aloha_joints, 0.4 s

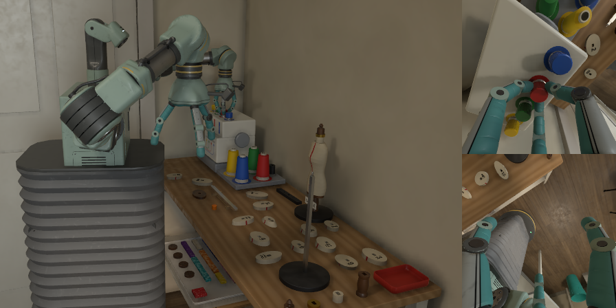R joints 171 74 -129 114 -126 160 -74, 278 -419 398, 0 0 -100, -71 -71 0, 142, tips 0 -82 147, 71 41 147, -71 41 147. L joints 125 62 -124 64 -114 116 -144, 486 567 262, 0 0 -100, -23 -97 0, 23, tips 0 19 146, 17 -9 146, -17 -10 146. Torso joints 307. Base. Camera 223 -1483 696, 14 95 -29, 99 -14 3
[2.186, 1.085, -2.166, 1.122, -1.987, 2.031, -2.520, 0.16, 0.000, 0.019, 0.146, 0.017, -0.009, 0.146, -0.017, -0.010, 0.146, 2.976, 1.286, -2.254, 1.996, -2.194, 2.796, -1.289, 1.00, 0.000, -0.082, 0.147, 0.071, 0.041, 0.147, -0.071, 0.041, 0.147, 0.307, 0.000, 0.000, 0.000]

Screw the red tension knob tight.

[2.199, 1.081, -2.191, 1.120, -1.970, 2.022, -2.797, 0.06, 0.000, 0.008, 0.141, 0.002, -0.002, 0.139, -0.004, -0.001, 0.139, 2.977, 1.286, -2.254, 1.997, -2.194, 2.796, -1.289, 1.00, 0.000, -0.082, 0.147, 0.071, 0.041, 0.147, -0.071, 0.041, 0.147, 0.307, 0.000, 0.000, 0.000]
